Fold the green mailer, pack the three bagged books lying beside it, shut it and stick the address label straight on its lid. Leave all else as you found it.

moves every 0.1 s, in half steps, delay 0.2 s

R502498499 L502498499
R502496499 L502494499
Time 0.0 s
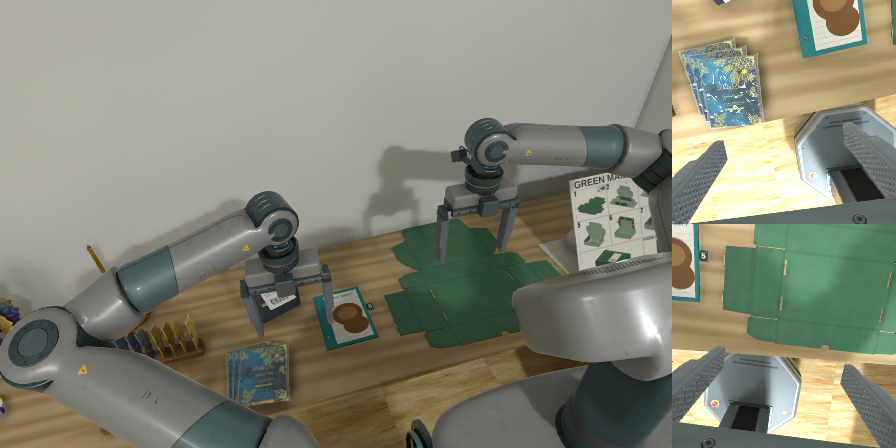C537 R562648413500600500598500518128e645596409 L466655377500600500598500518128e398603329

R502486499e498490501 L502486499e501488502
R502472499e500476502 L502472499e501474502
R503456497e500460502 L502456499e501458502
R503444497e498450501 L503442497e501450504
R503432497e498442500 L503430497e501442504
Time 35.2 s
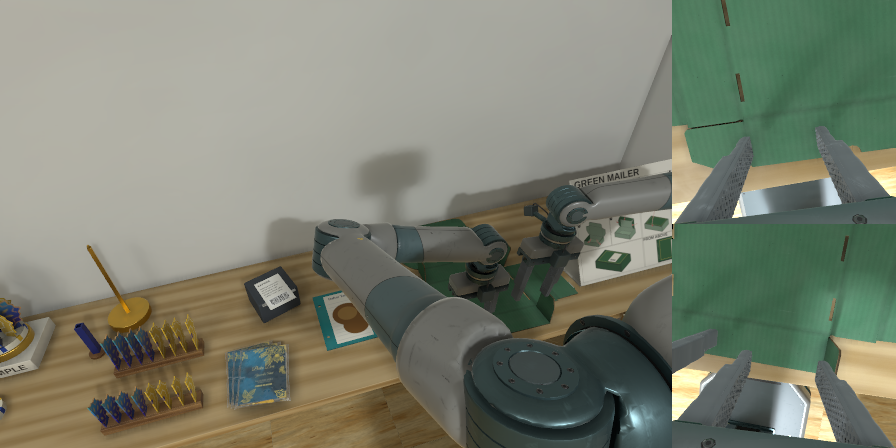C537 R606694420496600499598504521070e693611412 L563705410502600501598498521070e487613383

R502584499 L408520479
R502586499 L444544486
R502562499 L475542493
R502532499502500501500
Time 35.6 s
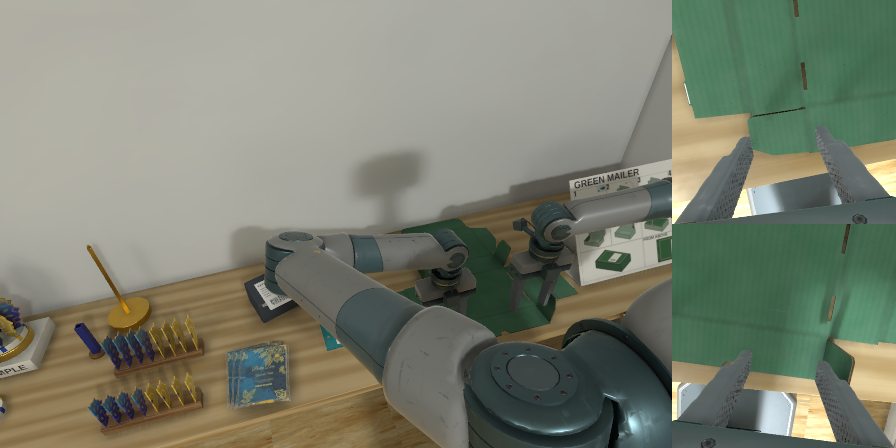C537 R606705420500600499598500521070e688617412 L548707407506600501598494521070e471613373

R501510498
L499500498
hold
hold
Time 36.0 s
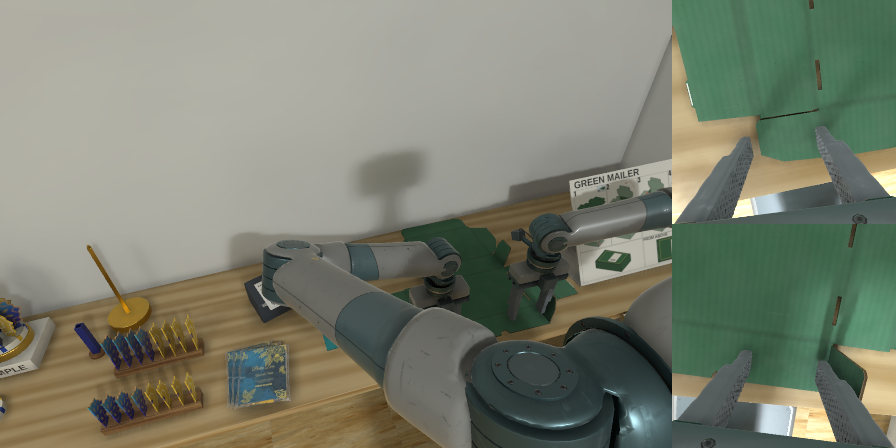C537 R606709420500600500598500521070e688620411 L547710407506600501598494521070e471614372

R499510498
R497522497 L501502498502502501500
R497530497e490512499 L501512498
R499530498 L502524499
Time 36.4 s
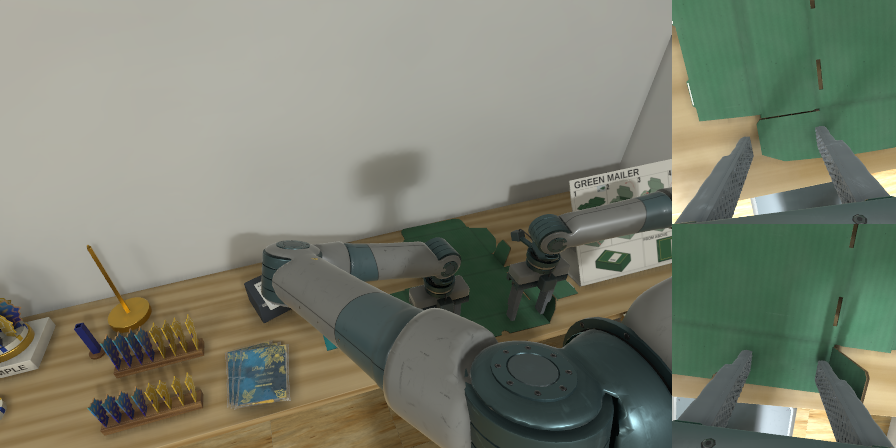C537 R606712420500600500598500521070e687621411 L547710407506600501598494521070e471614372

R501526498 L504522499
R501522498 L506512500
R501524498 L510504501
L512502501
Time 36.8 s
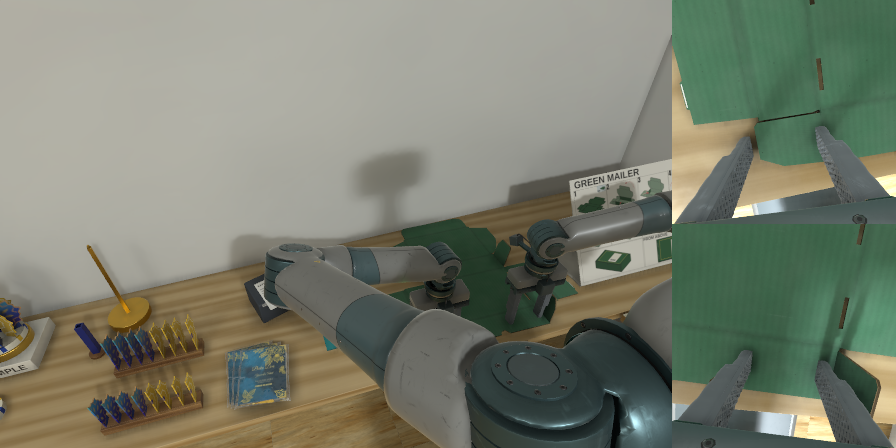C537 R606713420500600500598500521070e687621411 L548713407506600502598494520070e472616372

L514502502
L513500504
L512496503
L508492502e501492504
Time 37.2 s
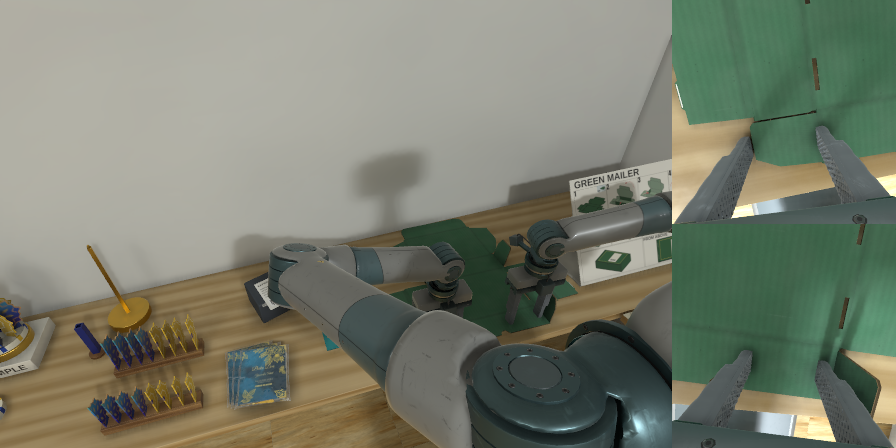C537 R606713420500600500598500521070e687622411 L549713407505600501598495520071e474617373

L508482502
L510474503501500496500
L514466502
L518458503
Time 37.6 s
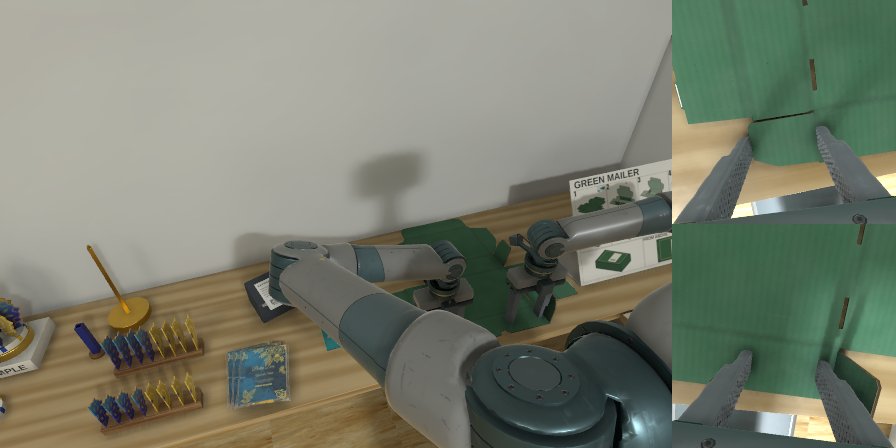C537 R606713420500600500598500521070e687622411 L549711407505600501598495521071e474615374

L526454505
L534452506
L543452509502500494500
L551454511503500490500
